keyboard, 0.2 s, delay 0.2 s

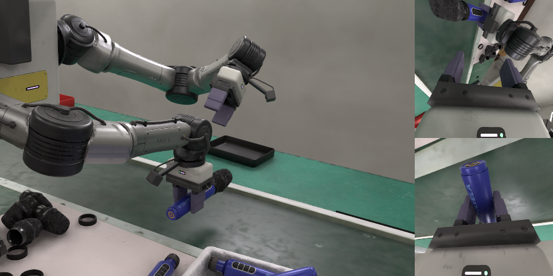R -8 514 1033, 4 100 4, -82 1 58, 36. L 45 332 1163, -39 75 -54, -27 -65 -71, 72. Camera 581, 2 32 95, 100 -7 0

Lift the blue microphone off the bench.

R> a14 r21 s20 i7 l5 x36 L> d1 f3 s18 k6 e2
